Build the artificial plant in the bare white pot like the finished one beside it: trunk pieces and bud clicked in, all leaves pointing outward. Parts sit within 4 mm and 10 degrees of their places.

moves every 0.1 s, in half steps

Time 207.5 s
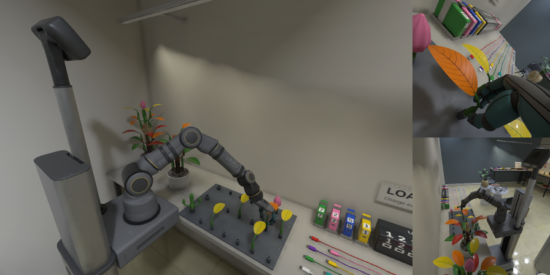C519 R566663425500600500579500439016t513525604i520554605m505553605e483566440

Rt500504500i500496500m500495500
Rt500504500i500496500m500495500
Rt500504500i500495500m500495500
Rt500504500i500495500m500494500
Rt500499500i499495500m500499499
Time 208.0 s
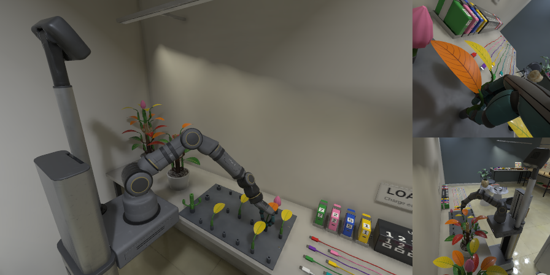C519 R566665425500600500579500439006t513528605i521548605m505547606e483568440

Rt500502499i499499500m500498499
Rt500507498i499499499m500497498
hold
Rt500506498m500498499
hold
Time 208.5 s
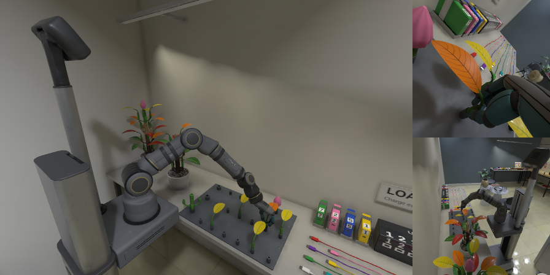C519 R566665425500600500579500439005t513529604i520548605m505546605e483568440

R500494500
R500484500m500497499
R500468500i499498499
R500452500
R497426503
